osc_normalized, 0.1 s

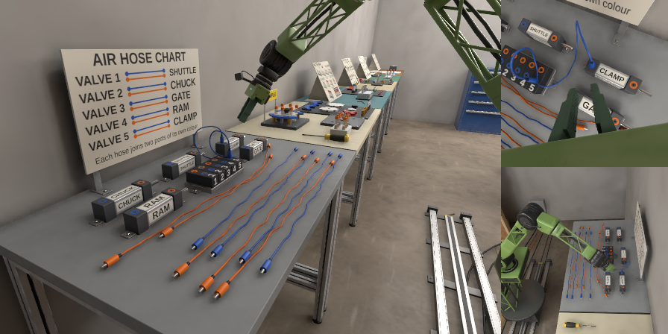R 958 -207 127, 40 32 -86, 63 -78 0, 23. Base. Camera 472 704 371, 41 -83 -37, -90 -44 1

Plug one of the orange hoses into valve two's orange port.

[-0.048, -0.015, 0.037, -0.052, 0.053, 0.080, 0.57, 0.000, 0.000, 0.000]
